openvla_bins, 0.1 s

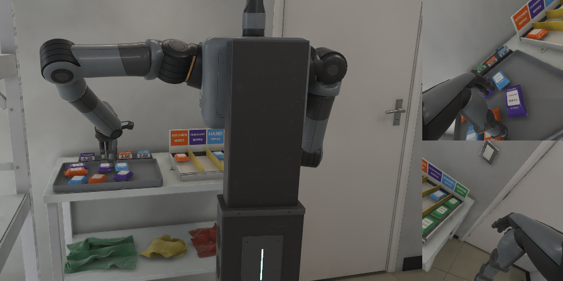R 387 -109 1549, -2 97 24, -10 -24 97, 96, tips 17 -13 122, 29 106 123, 6 107 125, -18 107 121. L -368 76 1456, -1 97 24, 23 23 -95, 79, tips 17 1 124, 28 -94 125, 6 -95 125, -13 -41 66. Base. Camera 511, 2 -97 -24

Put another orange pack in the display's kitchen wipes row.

128 128 128 128 128 128 255 128 128 128 128 128 128 128 128 128 128 128 128 118 131 124 128 128 128 209 128 128 128 128 128 128 128 128 128 128 128 128 128 128 128
